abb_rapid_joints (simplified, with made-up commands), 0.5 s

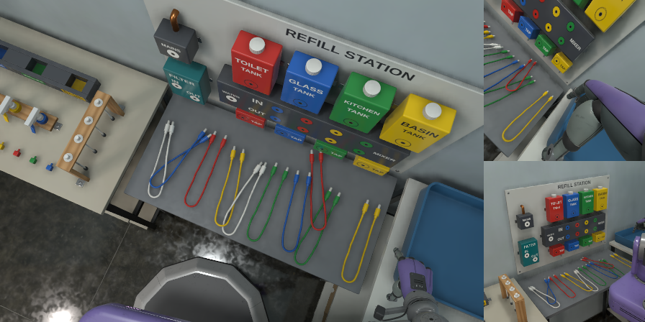R joints 67 92 71 35 -78 -70, 376 -492 984, 0 0 -100, 100 0 0, 65, tips 15 -10 122, 16 103 119, 6 37 87, -9 32 80, -19 33 72. Torso joints 667. Base. Camera 308 -129 2017, 25 6 -97, 23 -97 -1
MoveAbsJ [67.0,91.8,70.8,34.5,-77.9,-70.2], v10, fine, tool0;
g_MoveTo 64.9;
Set_thumb [14.9,-10.0,122.0];
Set_index [15.7,103.2,118.6];
Set_middle [6.4,36.6,87.1];
Set_ring [-8.8,31.5,79.9];
Set_little [-18.7,32.6,72.0];
Set_torso [667.1];
Set_base [0.0,0.0,0.0];

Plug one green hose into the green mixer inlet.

MoveAbsJ [59.0,88.3,39.5,28.9,-66.1,-48.6], v300, fine, tool0;
g_MoveTo 41.8;
Set_thumb [15.0,7.2,118.1];
Set_index [14.8,87.6,117.4];
Set_middle [6.5,36.4,86.6];
Set_ring [-9.2,31.8,78.0];
Set_little [-18.1,32.2,70.4];
